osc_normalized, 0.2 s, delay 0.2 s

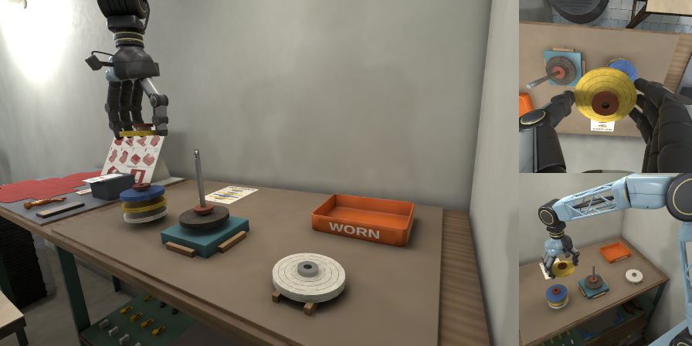R 633 279 262, 0 0 -100, 1 100 0, 104, tips 0 -65 177, 30 57 181, 0 63 180, -30 57 181. Base. Camera 230 -311 278, 81 54 -22, 54 -84 -7

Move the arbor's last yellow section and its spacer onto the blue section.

[-0.001, 0.069, -0.243, 0.000, 0.000, 0.000, -0.18, 0.000, 0.000, 0.000, 0.000, 0.000, 0.000, 0.000, 0.000, 0.000, 0.000, 0.000, 0.000, 0.000, 0.000, 0.000]
